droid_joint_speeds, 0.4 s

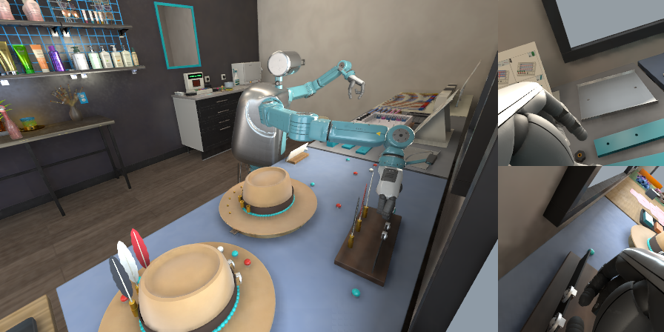R joints 111 65 -102 54 60 -93 109, 508 -691 889, 9 -4 -99, -48 -88 -1, 8, tips 18 31 107, 18 63 108, 7 43 74. L joints 98 58 -51 91 99 -82 23, 565 261 1063, -15 -39 -91, -94 35 0, 20, tips 15 -23 124, 15 -71 125, 7 -44 74. Torso joints 185. Base. Camera 259 -1277 1320, -23 87 -44, 97 22 -6

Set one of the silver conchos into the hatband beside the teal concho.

[-0.12, 0.00, 0.01, -0.01, 0.02, 0.09, 0.06, 0.92, 0.000, 0.000, 0.000, 0.000, 0.000, 0.000, 0.000, 0.000, 0.000, 0.00, 0.00, 0.00, 0.00, 0.00, 0.00, 0.00, 0.79, 0.000, 0.000, 0.000, 0.000, 0.000, 0.000, 0.000, 0.000, 0.000, 0.000, 0.000, 0.000, 0.000]
